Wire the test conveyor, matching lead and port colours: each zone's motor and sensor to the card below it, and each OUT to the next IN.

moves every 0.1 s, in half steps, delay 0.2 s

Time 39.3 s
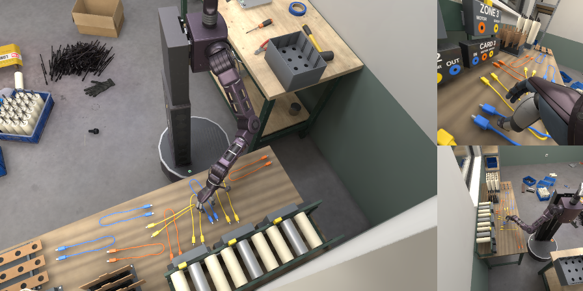C561 R514858362521590462413500451036t512515605i520564605m505564605r492534555l482533550e557809450

R508512482502500501500e483502488
R511520472t500505500i500495500m500495500e471506484
R512522470501498503500t500504500i500495500m500495500e466508483
R511524474t501509498i500496499m500495498r500500499l500500499e464510486
R508522482t500502500i500498500m500498500r500500501l501500500e465512491
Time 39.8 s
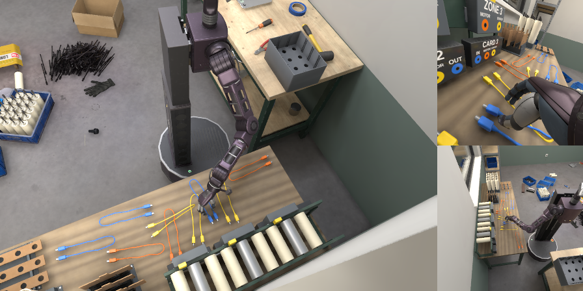C561 R516860359521591463413500452027t512520605i520560605m505560605r492534555l482533550e554809448

R505520491t501513497i500494499m500494498r500500499l500500499e470510495
R503514497t500497501i500502501m500501501r500500501l500500501e480508498
Ri500501501
hold
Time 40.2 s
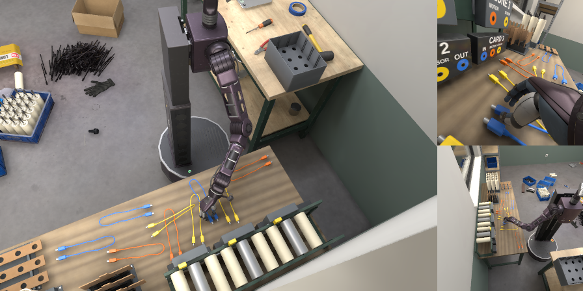C561 R517866354520591464413500451012t513529603i520554605m505554604r492534555l482533550e547812446

hold
R501500503l500500499
hold
hold
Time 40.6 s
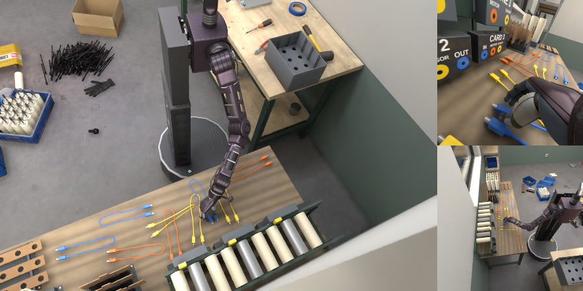C561 R517866354520591463413500451021t513523605i520556606m505556605r492534556l482533551e547812446

hold
hold
R499500502e489504501
R499502502e485506501
R499504502e485508501
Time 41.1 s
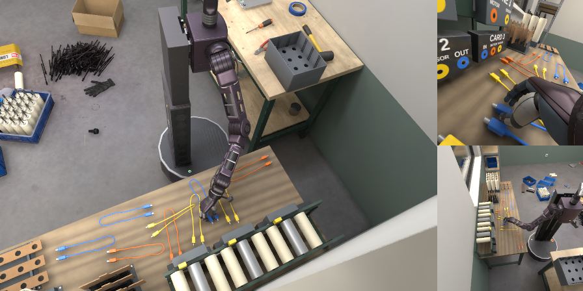C561 R518866354520591463413500451021t513522605i520556606m505556605r492534556l482533550e547812446

R499504502e489506501
R501502503e492502499
R501502503e492500498
R499504502e490502499
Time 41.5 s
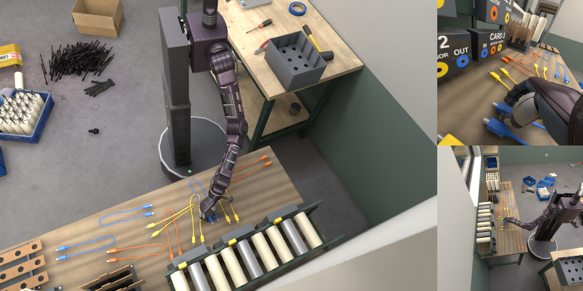C561 R517868354520591464413500451021t513522605i520556606m505556605r492534556l482533550e544813447

R499504502e487506500
R501502503e487506500
R501498503e503496497
hold
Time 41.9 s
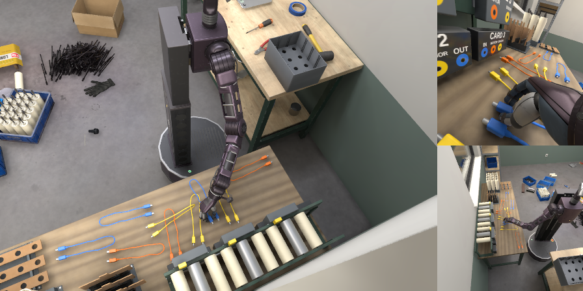C561 R517868354520591463413499451021t513522605i520556606m505556605r492534556l482533550e542814447

hold
hold
hold
hold
Rt500506500i500493500m500495501
